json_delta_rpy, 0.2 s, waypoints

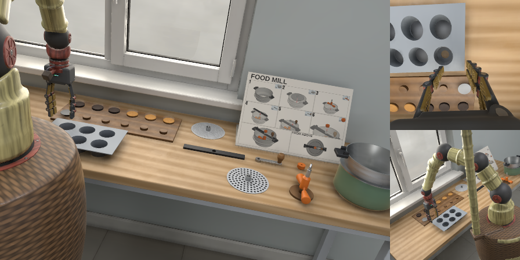R 472 400 75, -1 -1 -100, -47 89 -1, 63. Base. Camera -222 -603 668, 76 46 -47, 57 -81 13

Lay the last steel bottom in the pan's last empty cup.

{"arm": {"position": {"x": 37.9, "y": 37.3, "z": -1.1}, "rotation": {"roll": 0.3, "pitch": -0.3, "yaw": 0.0}}}
